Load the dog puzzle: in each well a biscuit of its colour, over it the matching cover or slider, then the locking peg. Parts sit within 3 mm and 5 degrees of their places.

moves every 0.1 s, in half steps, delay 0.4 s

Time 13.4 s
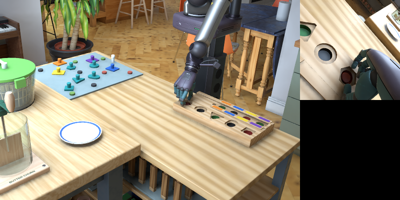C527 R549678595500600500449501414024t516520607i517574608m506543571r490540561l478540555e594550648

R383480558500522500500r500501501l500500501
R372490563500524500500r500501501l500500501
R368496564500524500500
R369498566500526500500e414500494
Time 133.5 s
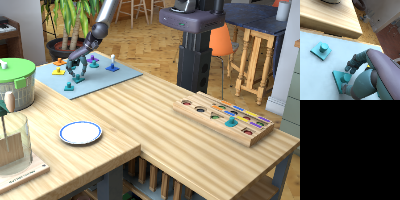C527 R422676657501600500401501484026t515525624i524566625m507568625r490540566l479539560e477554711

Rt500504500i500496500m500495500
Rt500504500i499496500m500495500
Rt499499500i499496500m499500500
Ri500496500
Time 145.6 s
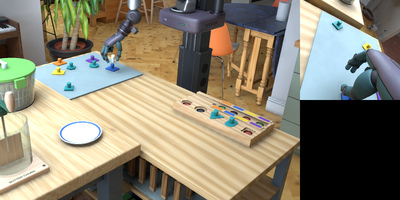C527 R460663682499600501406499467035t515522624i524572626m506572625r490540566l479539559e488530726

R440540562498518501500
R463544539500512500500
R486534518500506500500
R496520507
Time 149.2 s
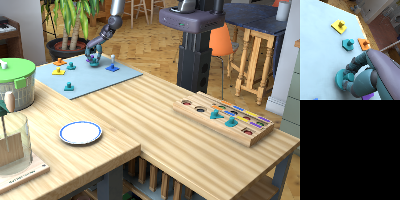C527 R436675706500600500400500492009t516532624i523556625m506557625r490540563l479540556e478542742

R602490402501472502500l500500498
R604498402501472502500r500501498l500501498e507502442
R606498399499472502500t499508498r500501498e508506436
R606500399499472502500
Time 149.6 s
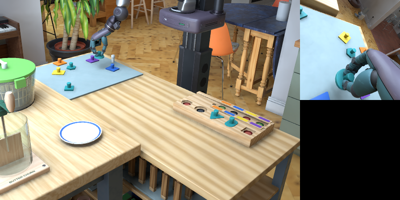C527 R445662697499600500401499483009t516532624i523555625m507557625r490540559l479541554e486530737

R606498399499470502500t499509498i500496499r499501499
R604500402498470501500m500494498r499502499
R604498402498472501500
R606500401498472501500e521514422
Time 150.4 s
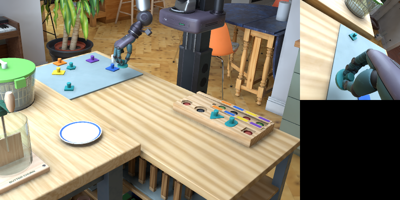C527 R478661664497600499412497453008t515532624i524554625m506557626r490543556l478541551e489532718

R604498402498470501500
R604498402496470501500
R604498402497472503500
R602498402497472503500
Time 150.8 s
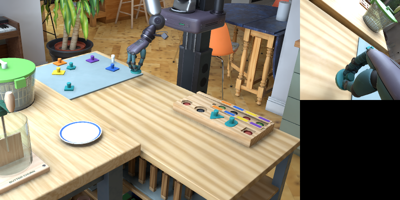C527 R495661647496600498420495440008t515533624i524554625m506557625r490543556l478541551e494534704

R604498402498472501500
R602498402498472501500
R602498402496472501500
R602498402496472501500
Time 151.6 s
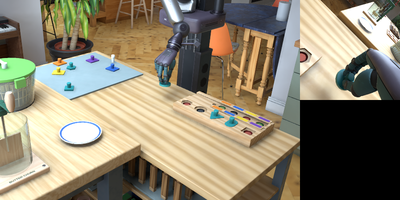C527 R529661614495600494444493418007t515533624i524554625m505557625r490543556l478541551e507543682

R597510408496474501500
R589522416496476501500
R568536436498480501500
R543544461
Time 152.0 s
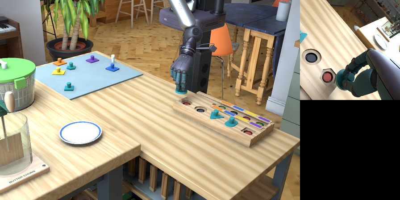C527 R546661597496600492458491410007t515533624i524554625m505556625r490543556l478541551e516548673

R520538482
R507524496498498499500
hold
hold
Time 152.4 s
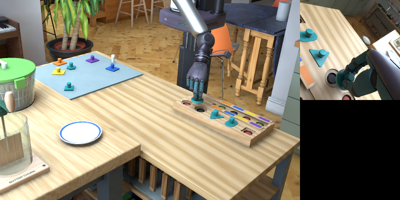C527 R561664583496600491471490405007t515533624i524554625m505556625r490543556l478541551e525557665

hold
R501498502
hold
R502498506499500502500
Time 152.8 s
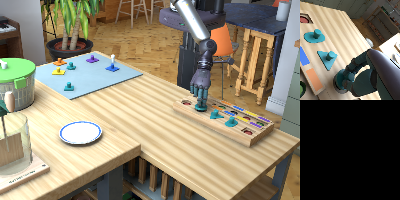C527 R563669580497599490474490404007t515533624i524554625m505556625r490543556l478541551e527561663

R501500510497500503500
R501502510
hold
R501504504
R501506504t499511497m500491496
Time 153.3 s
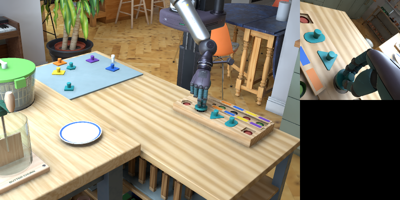C527 R563670580497599490474489404007t515533624i524554625m505556625r490543556l478541551e527562663

R501506504
R502504506
R502502508
R503502510
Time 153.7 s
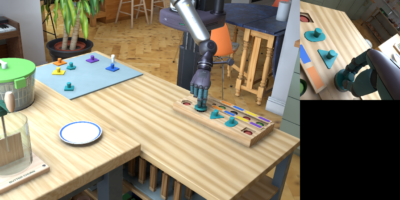C527 R563670581496599489474488404007t515533624i524554625m505556625r490543556l478541551e527562663

R500504506504500501500
R499506502508500498500
R498508499515500496500
R499508496517500495500t498510497i499498500
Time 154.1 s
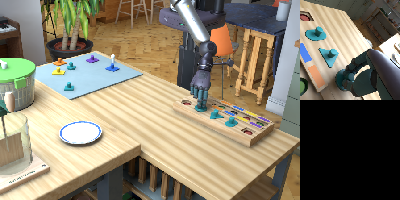C527 R564671581496599489474488404007t515533624i524554625m506557625r490543556l478541551e527562662

R499504496514500496500
R499502498508500498500
hold
hold
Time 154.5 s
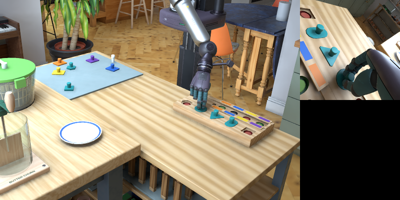C527 R563673581497600494473493404007t515533624i524554625m506557626r490543556l478541551e527563662

hold
hold
Rt500505499i500499500m500495498
Rt500501500i500501500m500499500
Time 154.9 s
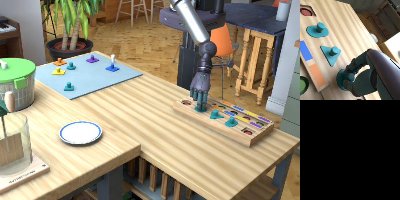C527 R563673581498600499473498404008t514533624i523554626m506557626r490543556l478541551e528564662

Rt500498500i500502500m500502500
Rt500496500i500504500m500504500
Rt500490499i501514499m500512499r500499502l500499502
Rt500485500i500518499m500516499r501496503l500499504
Rt500484500i500514500m500511500r500499505l500499503
R501498504t500487500i499506500r500499503l501499505
Rt500499500r500502505
Rt500506500i500499500r500499505l501499504
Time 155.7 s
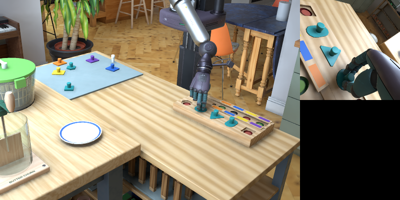C527 R563673581498600499473498404016t515529624i524559626m506561626r490543556l478541552e528564662

R501484502m501499500r500499505
R499462502t500505500
R481444515500504500500l500500501
R450440538500510500500
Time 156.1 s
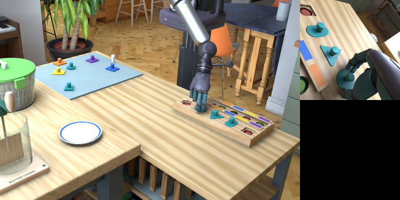C527 R563674581498600499473498404044t515514624i523573625m506573625r490541561l478540557e528564662

R418454563500516500500e445440544
R393470580500520500500
R383486589500522500500
R380494592500522500500
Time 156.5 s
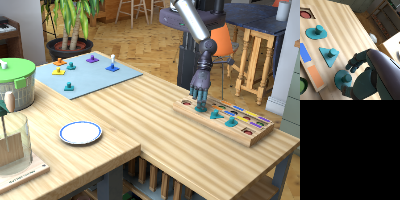C527 R563669581498600499473498404036t515521624i524572625m507572625r490540566l479539559e527561663

R380498592502524499500
R378498593502524499500
R378498593502524499500
R378498595500524500500
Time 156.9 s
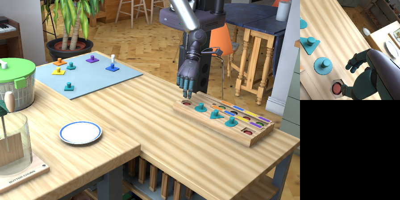C527 R548663592498600499464498407035t515521624i524572625m507572625r490540566l478539560e518551671

R378500593500524500500
R378500593500524500500
R378498593500522500500
R378498593500522500500
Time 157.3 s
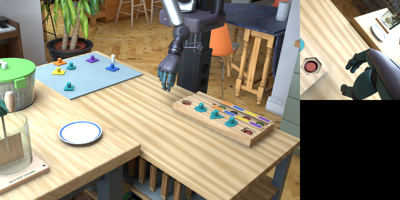C527 R528663606498600499452499412035t515521624i524572625m507572625r490540566l478539560e508544680

R378498593500524500500
R378498593500524500500
R380500592502524499500
R380500592501524498500
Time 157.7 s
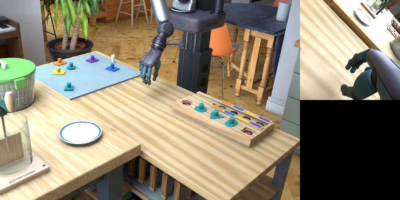C527 R508663621498600499440498420035t515521624i524572625m507572625r490540566l478539560e499540691

R378500593500524500500
R378498593500524500500
R378498593500522500500
R380498592500522500500e480494565
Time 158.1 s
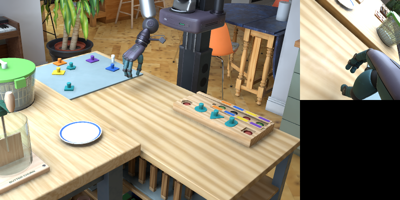C527 R488663636499600500430499428035t515521624i524572625m507572625r490540566l478539560e491538704

R380498592500524500500e484496558
R380498592500524500500e487498553
R378498593500524500500e488500547
R378498593500524500500
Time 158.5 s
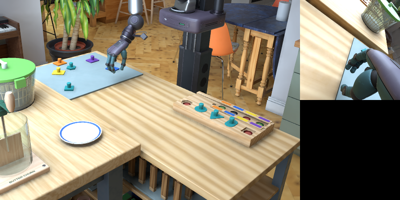C527 R468663650499600500421499438035t515521624i524572625m507572625r490540566l478539560e486536716

R379498590500524500500
R379500590500524500500
R380500592500524500500e490510515
R380500592500524500500e490512503
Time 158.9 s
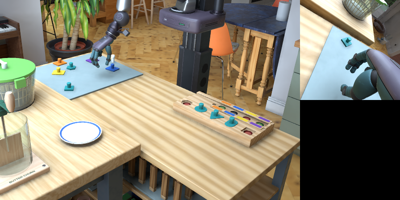C527 R449663665499600500414500449035t515521624i524572625m507572625r490540566l478539560e483536725

R385506589500522500500e489520490
R391516581501520502500e481532484
R412532565501516502500
R442544545501512502500
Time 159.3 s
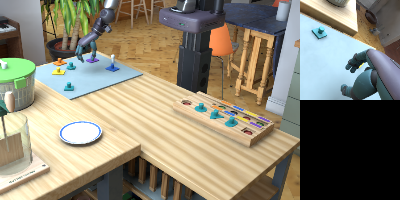C527 R429663680500600500408500461035t515521624i524572625m507572625r490540566l478539560e481537731

R469542525
R489528511
R497510505
hold
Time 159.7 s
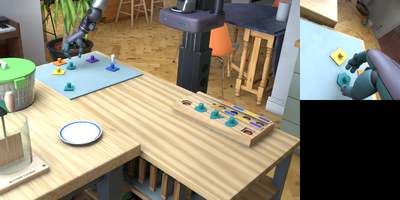C527 R410666693500600500404500472035t515521624i524572625m507572625r490540566l478539560e479541729

hold
hold
R504516499t500504500i500495500m500495500
R504532499498500499500
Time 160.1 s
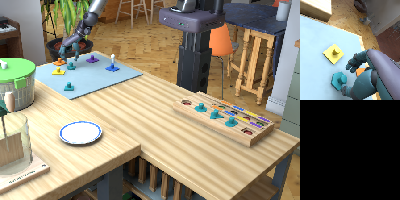C527 R406672696500600500403500475035t515521624i524572625m507572625r490540566l478539560e475547731

R504542499i500495500m499495500
R504538501t500503500i500495500m499495500
Rt500503500i500495500m500495500
R502510501t500503500i500495500m500495500
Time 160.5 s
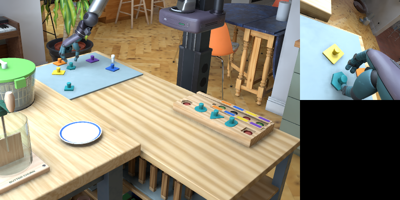C527 R406673696500600500403500475031t515523624i524570625m507569625r490540566l478539560e475547731

R502502499t500504500i500495500m500495500
Rt500504500i500495500m500495500
Rt500504500i500495500m500495500
Rt500504500i500494500m500494500
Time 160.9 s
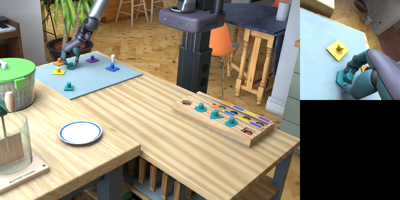C527 R407678696501600499403500475021t515527624i524563625m506563625r490540566l478539560e472553735

Rt500499500i500494500m500499500
Ri500494500m500500499
Rt500505499i499498499m500497498
Rt501511497i499498498m500495498r500501498l500500498
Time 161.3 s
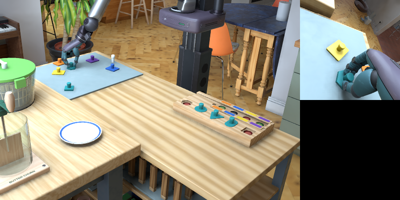C527 R407679696500600499403500475012t515530624i524558626m506558626r490540566l478539560e472553735

R502486501t501509499i499500499m500496499r500500497l501500497
R502462501t501508498
R512432493501498502500t500508498i499497499m500495498r500500497l501501497
R532408479501496502500r500500497e550418462
